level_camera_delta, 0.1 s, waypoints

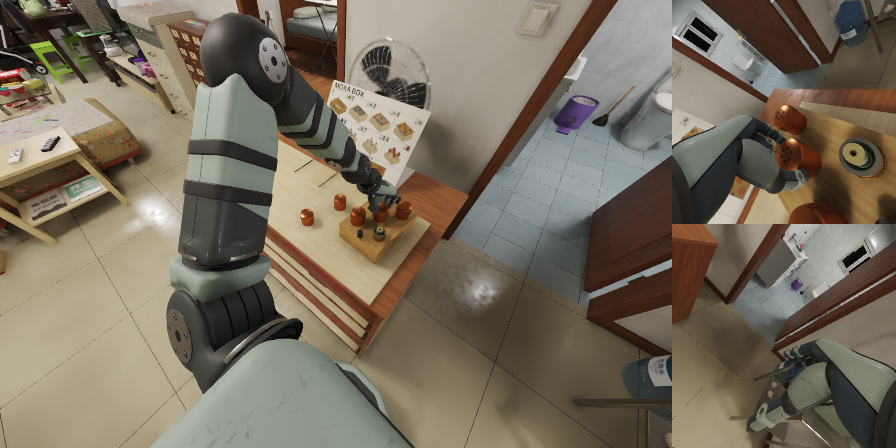R 536 329 -174, 1 100 0, 71 -1 70, 81, tips 13 -10 103, 18 89 104, 3 90 105, -11 90 102. L 136 497 445, 0 100 0, -89 0 -47, 25, tips 13 -13 104, 13 -64 105, 6 -38 53, -8 -35 48. Base. Head 43 52. Camera 617, 0 79 62, 100 0 0

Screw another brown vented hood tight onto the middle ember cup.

R501500500500500500500 L500500501501577500485t500488498i500513498m500500500r500500500 B500500500 E498501
